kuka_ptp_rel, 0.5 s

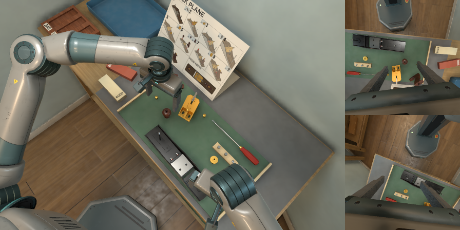R joints 134 55 -103 121 -57 97 -115, 440 -282 259, 0 0 -100, 0 100 0, 128. L joints 118 15 -100 80 -63 93 -117, 627 35 236, -1 0 -100, -1 100 0, 103. Torso joints 620. Base. Camera 324 -221 1012, 32 23 -92, 57 -82 0

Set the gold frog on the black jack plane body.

R: PTP_REL {A1 0.05, A2 -0.01, A3 0.02, A4 0.06, A5 0.04, A6 0.00, A7 0.08}
L: PTP_REL {A1 -8.10, A2 -10.63, A3 -1.49, A4 -22.14, A5 -4.48, A6 -0.40, A7 -11.25}
L: GRIP(88.0)
